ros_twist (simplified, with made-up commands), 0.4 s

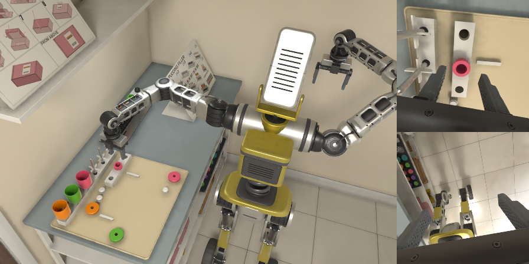R 363 -171 416, 0 0 -100, 0 -100 0, 110. L -98 634 119, 0 0 -100, -12 -99 0, 54. Base. Camera -927 -35 1250, 68 23 -70, 34 -94 2

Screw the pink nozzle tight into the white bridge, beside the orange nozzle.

right_twist: {linear: {x: 0.000, y: 0.000, z: 0.000}, angular: {x: 0.00, y: 0.00, z: 0.00}}
right_gripper: {position: 0.110}
left_twist: {linear: {x: 0.000, y: 0.000, z: 0.000}, angular: {x: 0.00, y: 0.00, z: 0.00}}
left_gripper: {position: 0.054}
cmd_vel: {linear: {x: -0.033, y: 0.000}, angular: {z: 0.000}}
